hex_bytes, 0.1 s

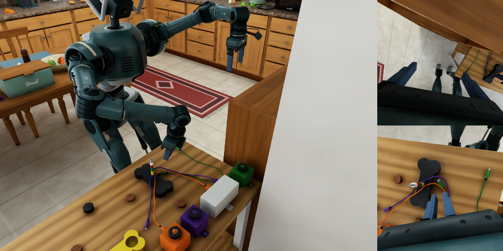R -86 706 822, -28 96 10, 34 0 94, 14. L 207 456 1154, 0 100 0, -52 0 -85, 110. Base. Camera 820, 0 56 83, 100 0 0

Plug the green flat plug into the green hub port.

80283789B85B7F96E5DED800800800800800800000800800800
